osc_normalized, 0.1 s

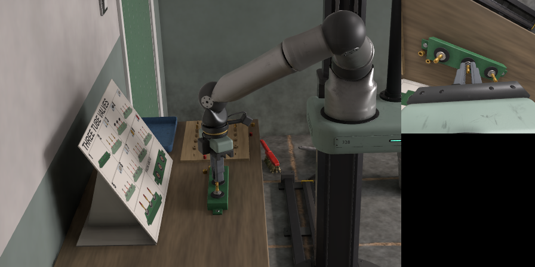R 276 -376 47, 0 0 -100, 89 45 0, 11. Base. Camera 1824 -294 893, -90 -7 -42, -5 100 -6

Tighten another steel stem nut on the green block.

[0.000, 0.000, 0.000, 0.000, 0.000, 0.000, 1.00, 0.000, 0.000, 0.000]
